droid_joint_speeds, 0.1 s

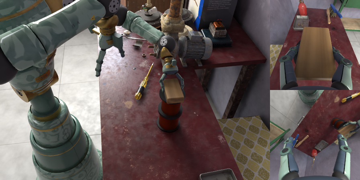R joints 113 8 -86 87 110 -98 -9, 352 62 422, 0 0 -100, 0 100 0, 83, tips 0 -50 96, 0 49 97. L joints 12 61 -16 92 107 -44 32, 435 280 200, 59 -61 -53, -72 -70 0, 54, tips 0 34 97, 0 -30 97. Torso joints 449. Camera 718 -299 843, -43 55 -72, 79 61 -1

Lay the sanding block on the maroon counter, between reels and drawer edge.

[0.00, 0.00, 0.00, 0.01, 0.00, 0.00, 0.00, 0.00, 0.000, 0.000, 0.000, 0.000, 0.000, 0.000, -0.20, 0.34, 0.11, 0.55, -0.05, 0.21, 0.48, 0.54, 0.000, 0.000, 0.000, 0.000, 0.000, 0.000, 0.000]
